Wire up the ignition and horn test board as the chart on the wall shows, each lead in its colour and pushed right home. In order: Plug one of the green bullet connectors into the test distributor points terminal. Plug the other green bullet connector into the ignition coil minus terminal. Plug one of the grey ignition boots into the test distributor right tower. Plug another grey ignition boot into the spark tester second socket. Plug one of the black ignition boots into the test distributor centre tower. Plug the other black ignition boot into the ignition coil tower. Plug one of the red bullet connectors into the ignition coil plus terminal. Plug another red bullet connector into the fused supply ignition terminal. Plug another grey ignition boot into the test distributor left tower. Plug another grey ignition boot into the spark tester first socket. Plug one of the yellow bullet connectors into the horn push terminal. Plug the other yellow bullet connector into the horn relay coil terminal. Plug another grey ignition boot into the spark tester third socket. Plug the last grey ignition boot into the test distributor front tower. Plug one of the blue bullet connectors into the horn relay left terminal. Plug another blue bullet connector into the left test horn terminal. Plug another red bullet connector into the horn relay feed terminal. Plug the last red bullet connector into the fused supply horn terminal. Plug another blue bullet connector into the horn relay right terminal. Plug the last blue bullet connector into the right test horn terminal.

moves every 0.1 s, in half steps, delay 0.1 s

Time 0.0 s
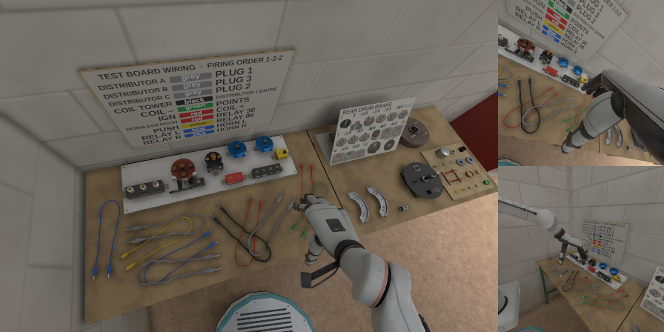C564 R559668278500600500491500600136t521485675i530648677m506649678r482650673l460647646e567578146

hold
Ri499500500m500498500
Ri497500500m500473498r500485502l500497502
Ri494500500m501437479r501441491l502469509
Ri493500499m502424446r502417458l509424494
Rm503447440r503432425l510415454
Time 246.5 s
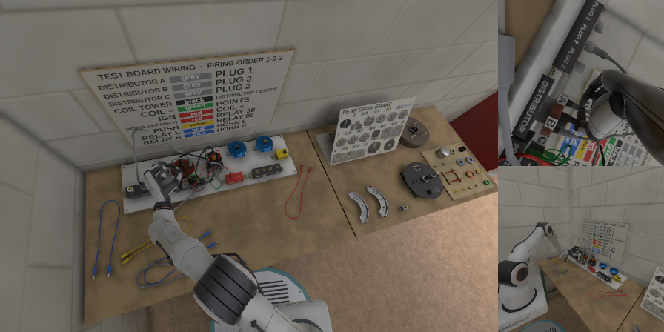C564 R444719354540518590409497541001t521551654i526582657m509564588r486561579l469559572e502625244

R492484479476500511500t500496499i500504499m500500501r500500501l500500501
R489480470469500515500t502495500i499507499m500499507r500499502l500499502
R484470457461500517500m500499508r500497509l501497507
R478462444456500521500t502498501i499503500m499500508r500498505l501498505
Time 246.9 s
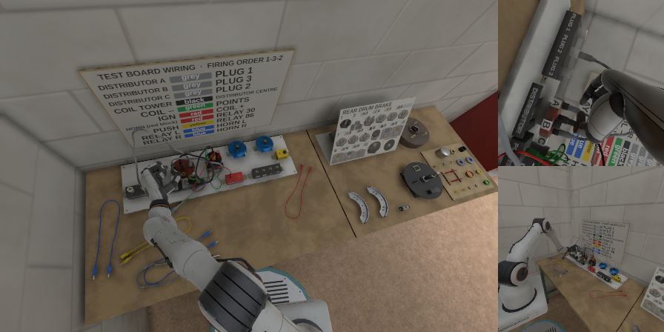C564 R441717349538538585409497542007t522546654i525587656m509563593r486560581l468559574e506617240

R471454434462500519500t502499501m499500508r500498509l501498507
R467452428472500512500m500500503r500499507l501499506
R472458437485500506500m500500503r500499506l501499505
R482466453491502505500i500499500m500500503
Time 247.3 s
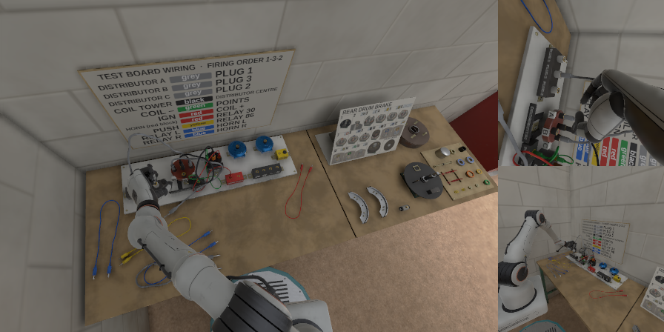C564 R435709334532560573409497542010t524545655i525589656m509563600r486557592l469556583e513604232

R499484461482506509500l501500501
R512500463468510520500m500500503
R527520471460512528500m500500502l500500501
R537536483457514531500
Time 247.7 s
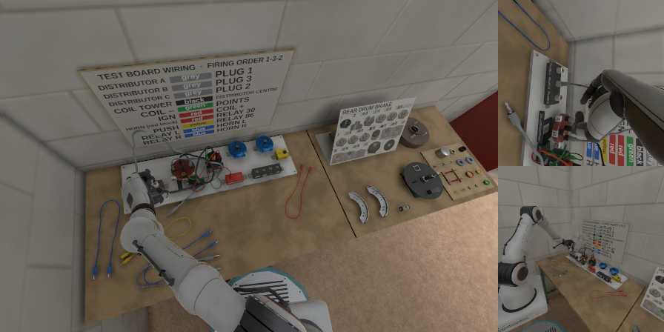C564 R434708325528574561412495547009t524545655i525589657m509562604r486557593l470555584e517598228

R540546488456516534500m500500501
R538548489456516534500
R536544488461514532500
R534538488466512528500m500500501
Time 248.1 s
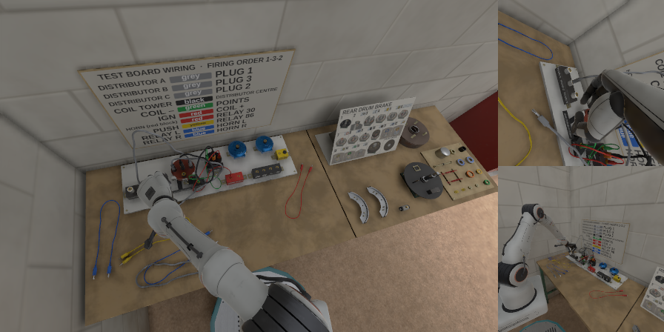C564 R441719320513594531419492558009t524545655i525589657m509562605r486557593l469555585e523596231

R532534489472512525500
R530532487477510521500
R530534483477510521500
R530532483477512523500
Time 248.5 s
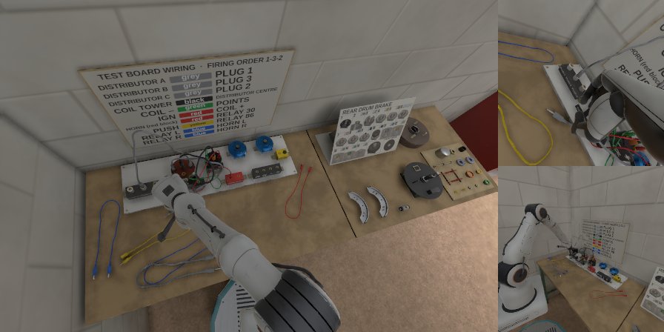C564 R446727317498599511425491566009t524545655i525589657m509562605r486557593l469555585e528596236

R525536487478516525500
R521540492482516524500
R513544496488510516500
R506538498
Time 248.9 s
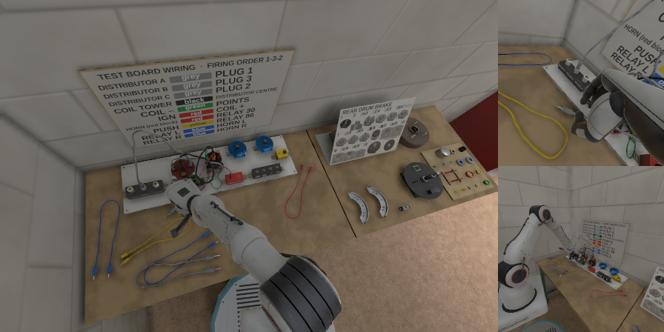C564 R450735314481598497435490575009t524545655i525589657m509562605r486557593l469555585e530598241

R502522499
hold
hold
hold
R501498498
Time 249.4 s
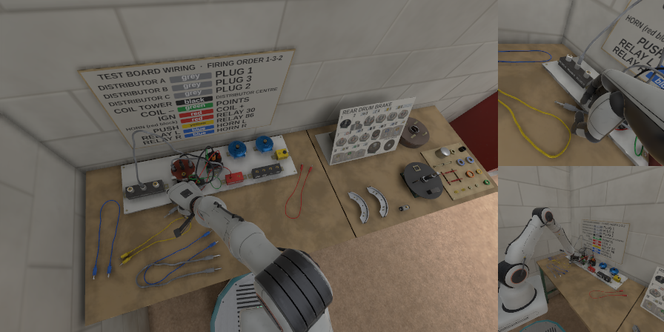C564 R450739314480598496435490575009t524545655i525589657m509562605r486557593l469555585e528601244

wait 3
R499500498t500498500i500501500
R497502497501500502500
R493502496
R493502496499498502500
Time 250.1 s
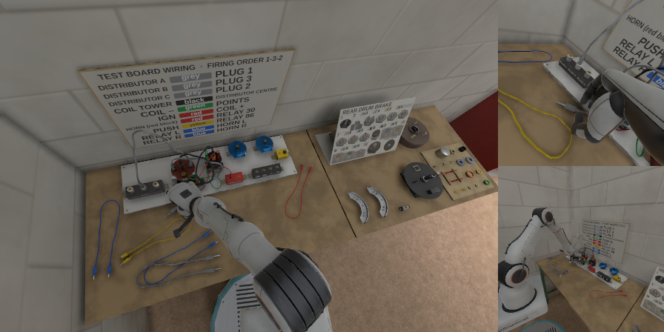C564 R449740314480598496435489575011t524543655i525590657m509562606r486557593l469555585e528601244

R493504496
R493504498
R493504498
R495504497501498502500
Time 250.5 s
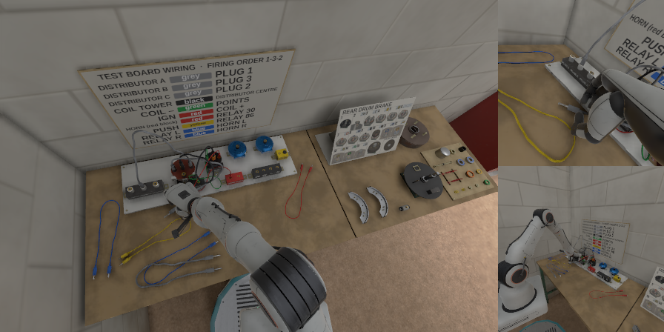C564 R447741313479598495435490575012t524543655i525590657m509562606r486557593l469555585e527602245

R495506497
R497506497
R499508496498500501500
R499508498
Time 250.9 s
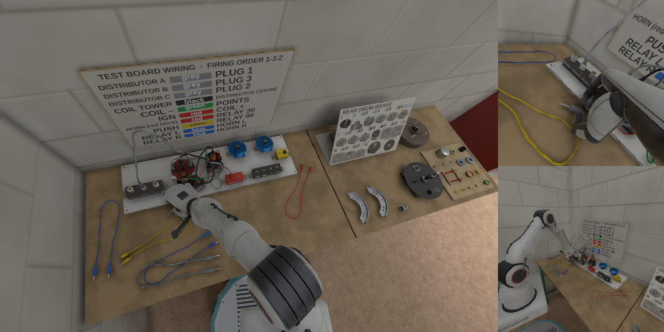C564 R446743313478597495434489574012t524543655i525590657m509562606r486557593l469555585e526603246

R500508500
R502508499
R501510498
R502510499
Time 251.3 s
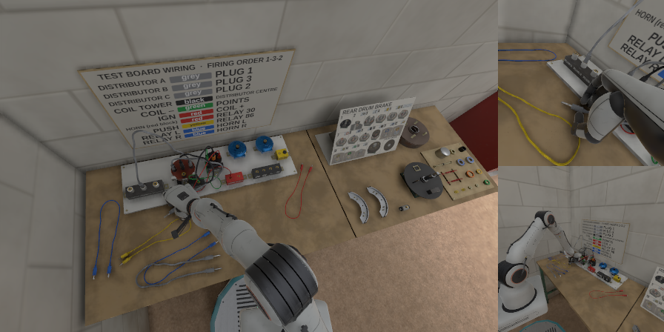C564 R446745313478597494434490574012t524543655i525590657m509562606r486557593l469555585e525605247

R502508499
R501498498
R503496497i499502501
hold
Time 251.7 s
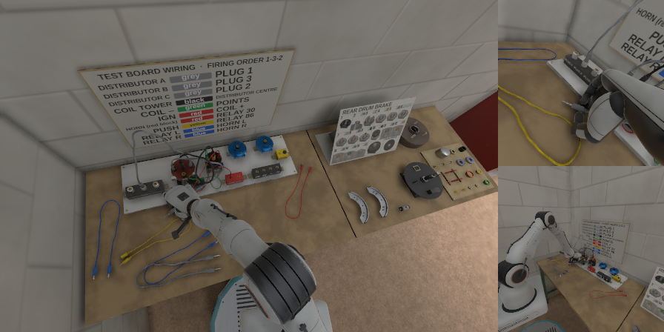C564 R446746313478597494434489574011t524543655i525589656m509562606r486557593l469555585e524606247

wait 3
R502500499
hold
Ri499501501
hold
hold
Rt500505500i500496501
hold
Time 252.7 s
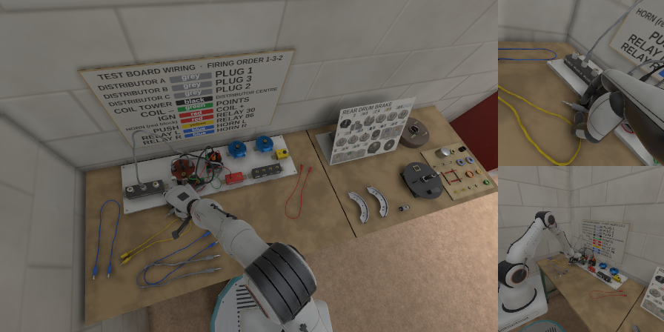C564 R446746313478597494434489574011t524543655i525589656m509562606r486557593l469555585e524606247

R501502498500500500500t500505500i501495500
Rt500503500i501494500
Ri501495500
Rt500503500i500495500
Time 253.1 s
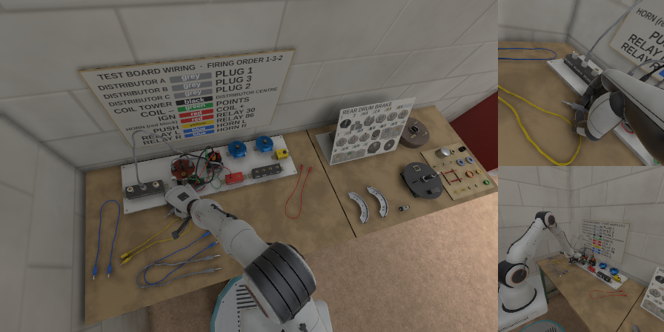C564 R446746313478597495434489574002t524549655i526583657m509562606r486557593l469555585e524606247

Rt500500499i500498499
Rt501505496i501494496m500500496r500500497l501501497
Rt501509495i502490494m500499495r500500496l501501496
R502498499t501511495r500500496
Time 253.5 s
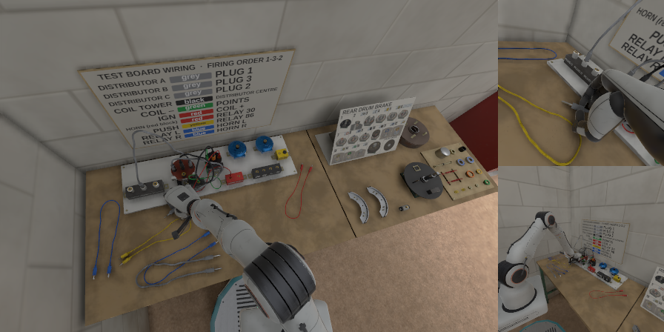C564 R446746313478597494434489574001t525549654i526581656m509562603r486557592l470556583e524606247

Rt501507497i501493497m500500495r500500496l501501496
Rt501504499i501496499m500500495r500500496
Rm500500496r500501496l501501497
Rm500500496r500501496l500501497
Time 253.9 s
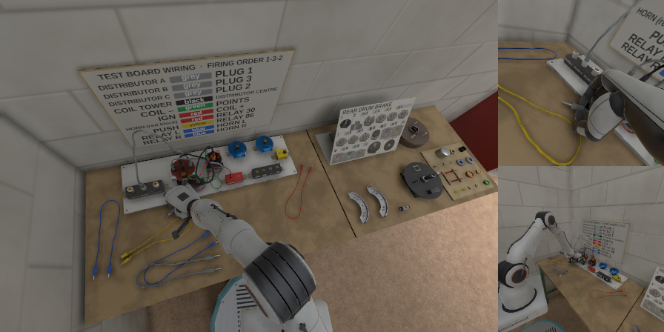C564 R446746313478597494434489574000t524550654i526580656m509561597r486557587l470557578e524606248

Rm500500496r500501496l500501497
Rt500502499i500498499m500500499r500500499l500500499
Rt500500499i499500500m500500503r500499502l500499502
Rt500499500i500501500m500500503
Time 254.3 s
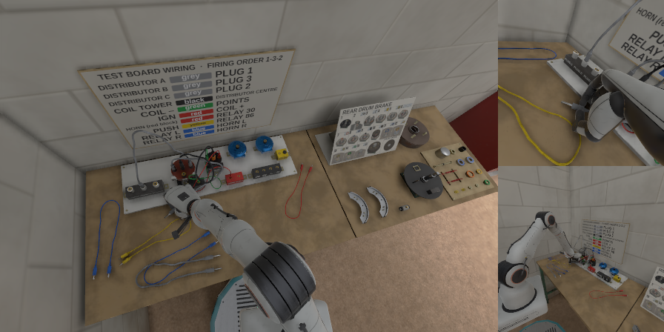C564 R446746313478597494434489574000t524549654i526581657m509561594r486558583l470558576e524606248

Rt500499500i500502500r500500502l501500502
Rt500498500i500502500
Rt500497500i500503500
Ri500503500
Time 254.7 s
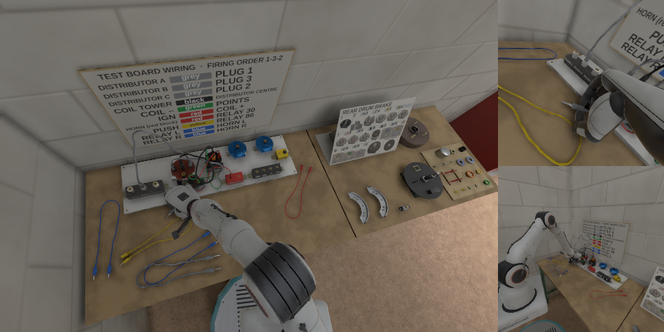C564 R446746313478597494434489574003t524547654i526582656m509561596r487557586l470558578e524606248

Rt500499500i500503500
Rt500501500
hold
Ri499502501
R501500498502500501500
R501500498503498503500
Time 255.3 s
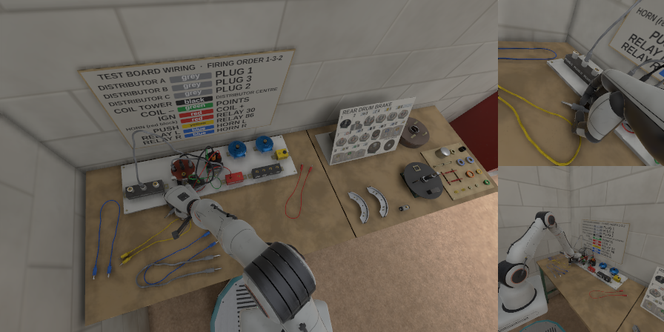C564 R446746313478597494434489574005t524547654i526585656m509561596r487558586l470558578e524606248

R503500497503498503500
R504502499i500501501
R501502498502500501500
R501502498502500501500
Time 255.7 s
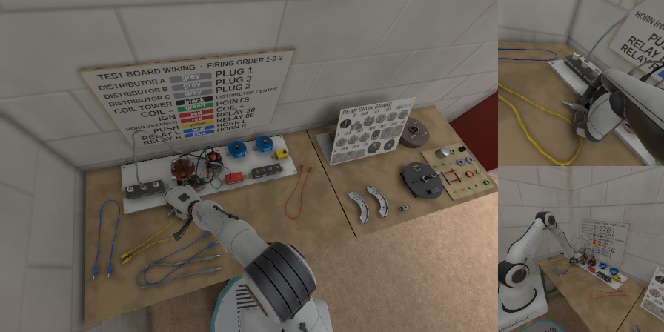C564 R446747313476597496433486573005t524547654i526586657m509561596r487558586l470558578e524606248

R501502498501500502500
hold
R502498499i501500500
R502498499499500498500
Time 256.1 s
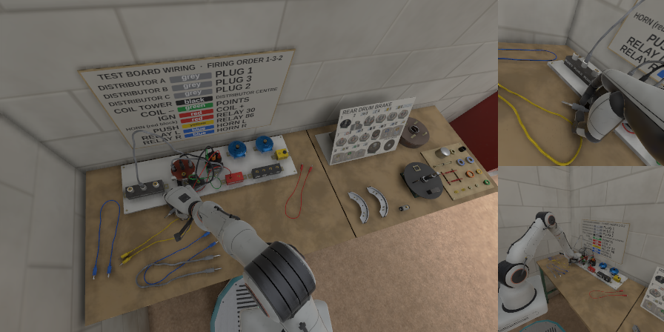C564 R445747313475597497434485573005t524547654i526586657m509561596r487558586l470558578e524606248

Rm500500501
Ri499501500m500500503r500500502l500499502
hold
hold
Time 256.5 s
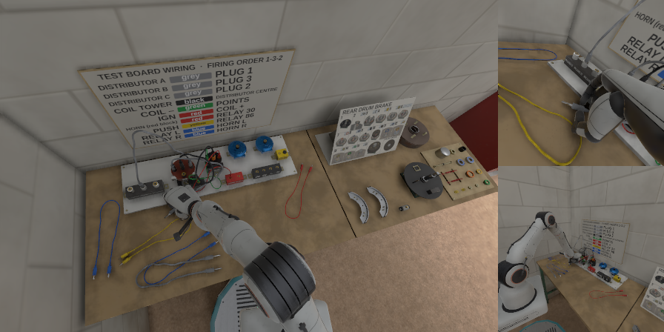C564 R446747313476597497433486573005t525547654i526586657m509561598r487557587l470557579e524606248

Ri499501500
Rt500502501i500497500m499500507r499500506l500499505
R502498499498500501500t500505501i500495500
hold
Rt500504500i501495500m500501501r500500501
Rt500502498i500497498
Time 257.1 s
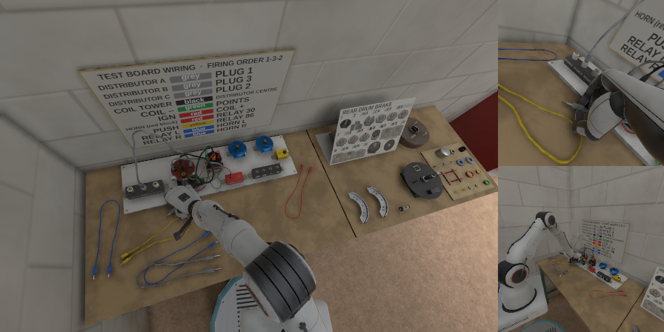C564 R446746313476597496433487573001t525550655i525583657m509561605r486557594l469556585e524606248

Rt500507496i501492496m500500497r500500496l501500497
Rt501512494i502488493m500500495l501501496
R501498498i502488494r500500496
Rm500500495r500500496l501501496
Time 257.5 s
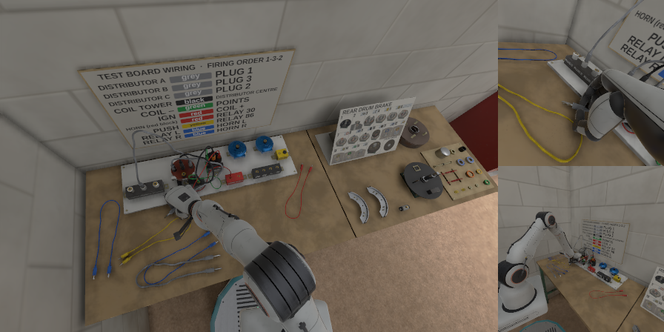C564 R446747313476597496433487573000t524551654i526581656m509561602r486557591l470556582e524606248

Rm500500496r500500496
Rm500500496r500501496l501501497
Rm500500496r500501496l500501497
Rm500500496r500501496l500501497
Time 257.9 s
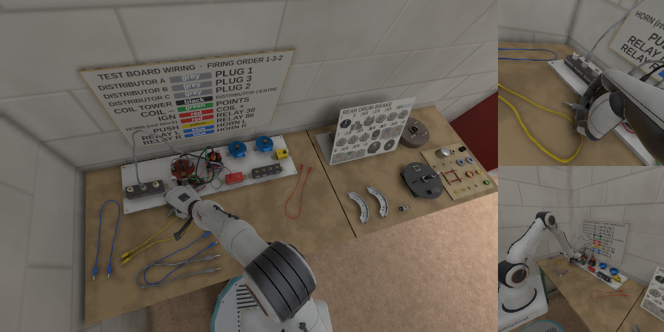C564 R446747313476597496433487573000t524551654i526581656m509562597r486557586l470557578e524606248

R503492497t502514494i503486493m500500496r500501496l500501497
R503468497t503520490i504481489m500501497l500501497
R501436496504498499500i504480489m500501497r499502498
R488408493515490496500t503521490m500502498r499502498
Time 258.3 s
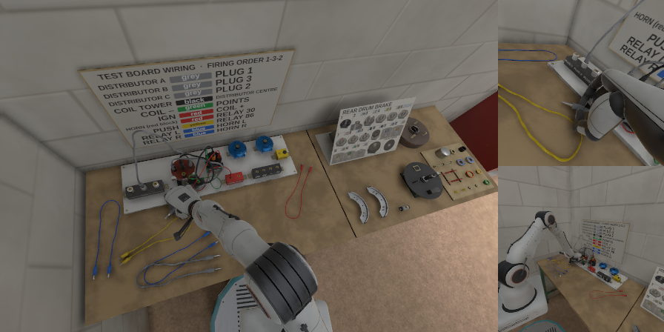C564 R446744313476597496434487573000t524551654i526581656m509562592r486559581l469559574e525604247

R476394488527484492500l500500499
R471400485533480491500
R471414487532480489500
R470424488534480488500
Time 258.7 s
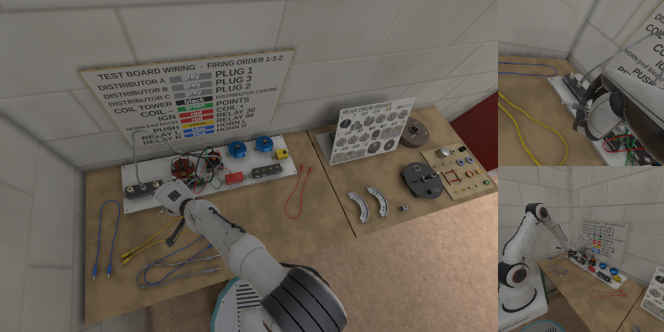C564 R442724312480597511426477563000t524552654i526581657m509564590r486560580l469559572e530594235

R466426489537478490500
R466440491537480490500
R463452496536482488500
R456468500540482487500
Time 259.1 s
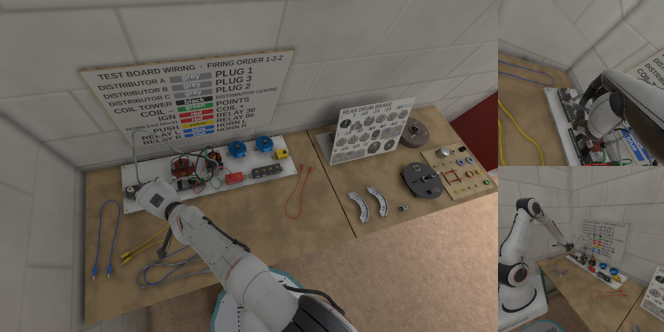C564 R435708311484593534416469544000t524552654i526581657m509564590r486560580l469559572e532589227

R450480506544482485500
R442498515548484480500
R432508524552484479500
R425520530552486477500
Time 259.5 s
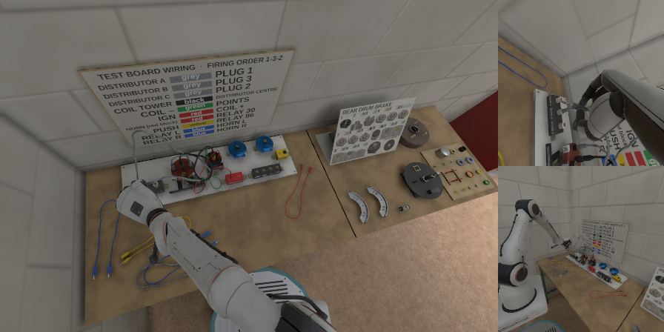C564 R424703314489579560408469523000t524552654i526581657m509564590r486560580l469559572e526592226

R425526536554488476500
R433526542553488474500
R443522548553490474500
R460524543542492480500
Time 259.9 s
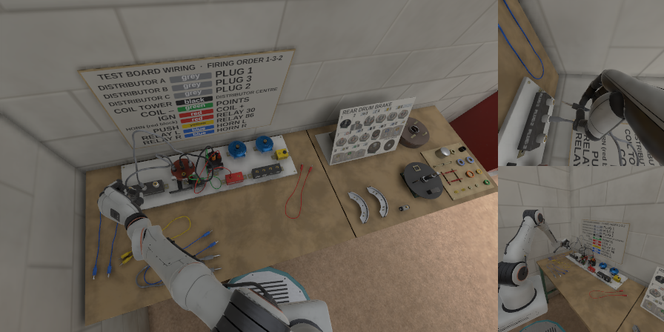C564 R408707324495553585402483505000t524552654i526581657m509564590r486560580l469559572e510605231

R480540533526496488500
R493534519513496496500
R500516506
hold
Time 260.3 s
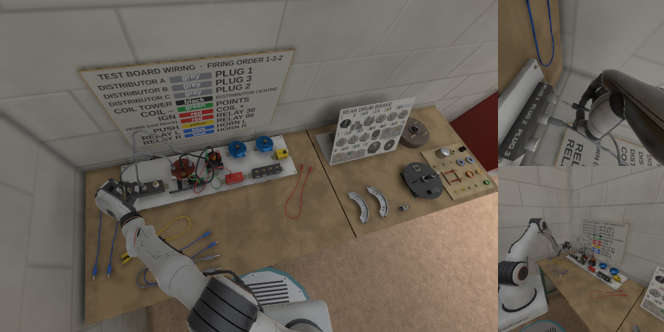C564 R402714332497534594400493500000t524552654i526581657m509564590r486560580l469559572e501618235

R504498499
hold
hold
hold
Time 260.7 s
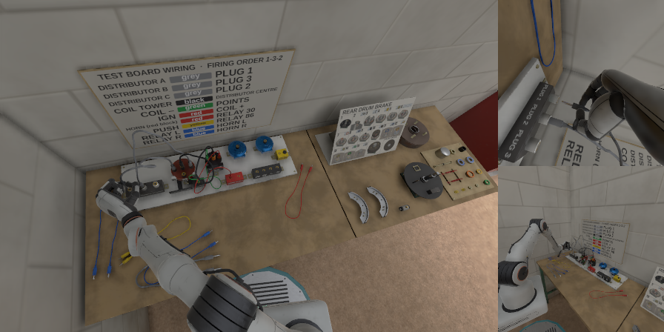C564 R402714332496533594400492499000t524552654i526581657m509564590r486560580l469559572e501618235

hold
hold
hold
hold
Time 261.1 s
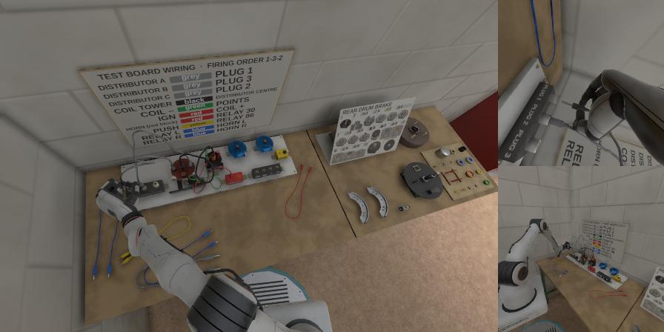C564 R402714332496533594400492498000t524552654i526581657m509564590r486560580l469559572e501618235

hold
hold
hold
hold
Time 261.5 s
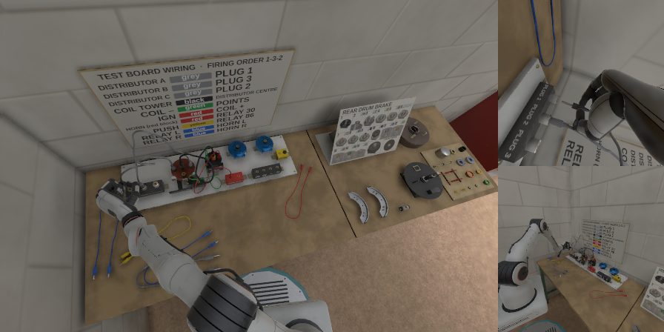C564 R402714332496533594400492498000t524552654i526581657m509564590r486560580l469559572e501618235

hold
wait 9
R501500498498500499500
R501502498493500498500
R501502498
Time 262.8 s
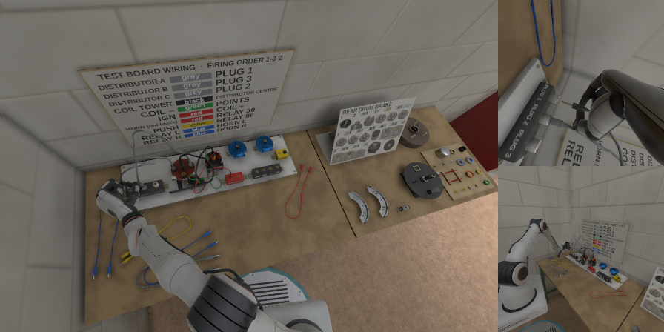C564 R402714332496534594400493498000t524552654i526581656m509564590r486560580l469559572e501618235

R501502498
R501504498498500501500
R501502498
R502502499
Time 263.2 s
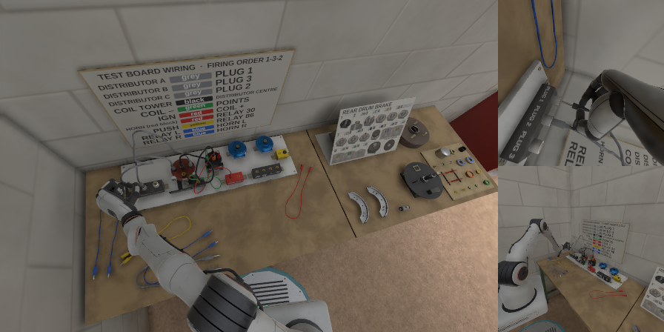C564 R402716332496537593400493499000t524552654i526581656m509564590r486560580l469559572e501618235

R502504499
R502504499
R501504498
R501504498
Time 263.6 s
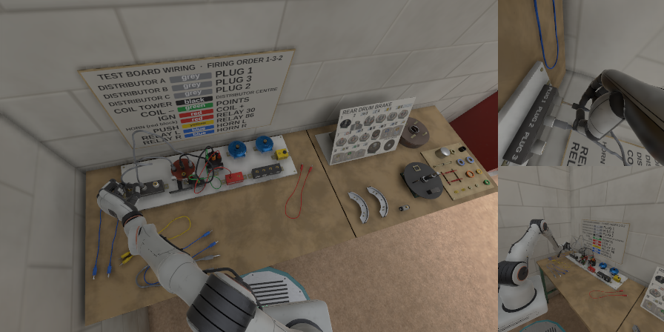C564 R402717332496537593400493499000t524552654i526581657m509564590r486560580l469559572e501619236

R501506498
R503506497
R503506497
hold
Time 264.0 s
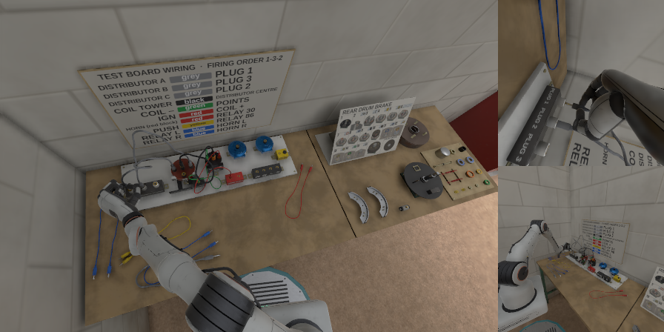C564 R401719332496537593400493499000t524552654i526581657m509564590r486560580l469559572e500620236

hold
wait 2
R504502499
R504506499
R504508499
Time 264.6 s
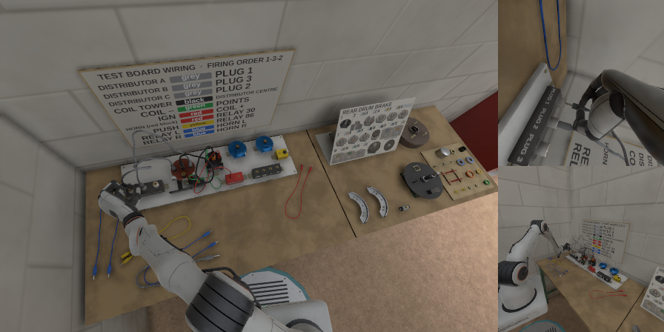C564 R401719332496537593400493499000t524552654i526581657m509564590r486560580l469559572e500620236

R506512498
R506514498
R506514498
R506512498
